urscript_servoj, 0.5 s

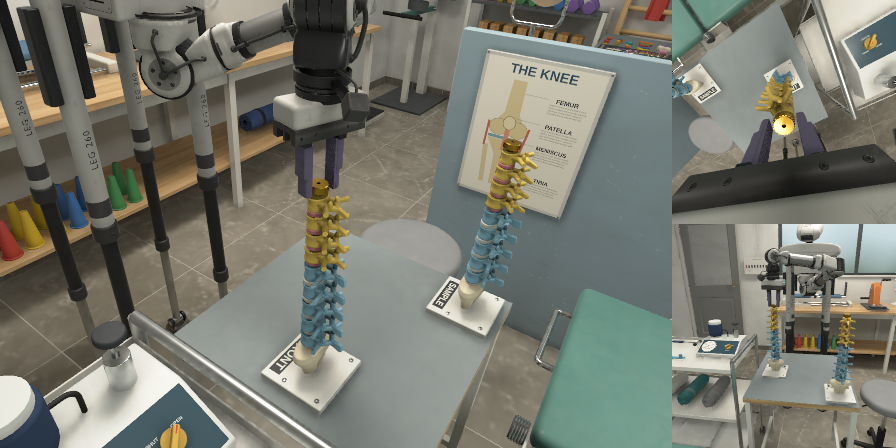R joints -33 112 81 95 67 96 -49, 716 -160 1108, 1 0 -100, -28 -96 0, 35. Torso joints 657. Base. Camera 1026 -607 1407, -44 71 -56, 83 56 5
servoj([-0.5741, 1.9600, 1.4154, 1.6620, 1.1710, 1.6756, -0.8553])
rq_move(175)
set_torso([0.657])
set_base([0.000, 0.000, 0.0000])

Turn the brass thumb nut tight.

servoj([-0.5743, 1.9667, 1.4196, 1.6628, 1.1678, 1.6705, -2.0259])
